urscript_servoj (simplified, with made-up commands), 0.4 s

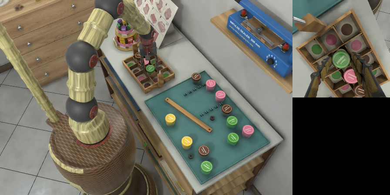R joints -9 24 37 89 0 29 -29, 582 90 900, 1 0 -100, -62 79 0, 60. Torso joints 310. Base. Camera -272 -652 2199, 42 40 -82, 60 -80 -8
servoj([-0.1578, 0.4196, 0.6490, 1.5449, 0.0070, 0.5148, -0.5141])
rq_move(139)
set_torso([0.310])
set_base([0.000, 0.000, 0.0000])

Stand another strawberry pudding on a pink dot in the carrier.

servoj([-0.1371, 0.3983, 0.6258, 1.5432, 0.0051, 0.5628, -0.5158])
rq_move(116)
